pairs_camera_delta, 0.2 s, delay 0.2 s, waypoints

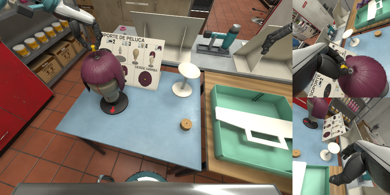R 415 -129 365, -1 59 81, -67 -60 43, 68, tips 15 5 124, 21 88 125, 4 88 125. L -195 -185 430, 1 60 80, -89 38 -27, 7, tips 16 -35 124, 21 -58 125, 4 -57 125. Base. Head 0 54. Camera 605, 0 -59 -81

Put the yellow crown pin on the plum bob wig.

R: position x=+0 y=+0 z=+0 grip=+1 thumb thumb_x=+0 thumb_y=+0 thumb_z=+0 index index_x=+0 index_y=+0 index_z=+0 middle middle_x=+0 middle_y=+0 middle_z=+0 | L: position x=-1 y=+9 z=+12 rotation rx=+0.6 ry=-0.4 rz=+0.3 grip=-7 thumb thumb_x=+2 thumb_y=-16 thumb_z=-6 index index_x=-1 index_y=+12 index_z=-4 middle middle_x=+0 middle_y=+4 middle_z=-2 | base forward=+0 left=+0 turn_left=+0.0
